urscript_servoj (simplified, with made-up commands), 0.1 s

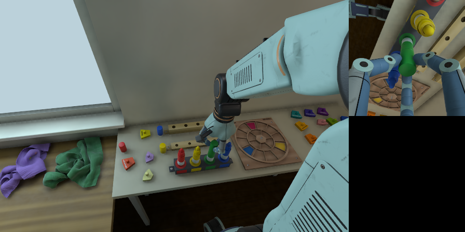R joints 21 -5 134 5 43 -5, 268 -107 148, -1 0 -100, 94 -33 -1, 20, tips 0 -18 145, 16 10 146, -15 9 146. Torso joints 234. Base. Camera 44 173 661, 59 -32 -74, -47 -88 0
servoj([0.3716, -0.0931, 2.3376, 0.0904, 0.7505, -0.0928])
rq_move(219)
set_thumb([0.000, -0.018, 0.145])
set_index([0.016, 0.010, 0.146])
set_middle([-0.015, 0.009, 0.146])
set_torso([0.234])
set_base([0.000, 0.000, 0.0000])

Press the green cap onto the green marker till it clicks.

servoj([0.3714, -0.0907, 2.3398, 0.0908, 0.7472, -0.0925])
rq_move(246)
set_thumb([0.000, -0.002, 0.138])
set_index([-0.003, -0.002, 0.134])
set_middle([0.004, -0.003, 0.134])
set_base([0.000, 0.000, -0.0001])
